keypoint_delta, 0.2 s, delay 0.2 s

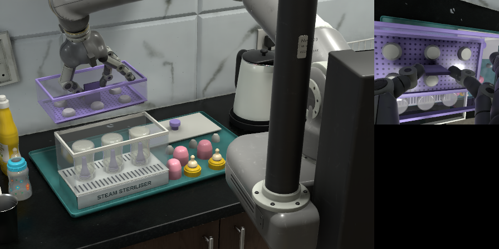R -243 626 1494, 7 91 40, 84 -27 47, 41, tips 0 -34 176, 30 97 175, 0 30 178, -30 99 175. Base. Camera 874, 0 44 90, 100 -1 0

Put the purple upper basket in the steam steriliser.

R545493422508495509483504494t500508498i500498501m500489497r500496502 B500500500
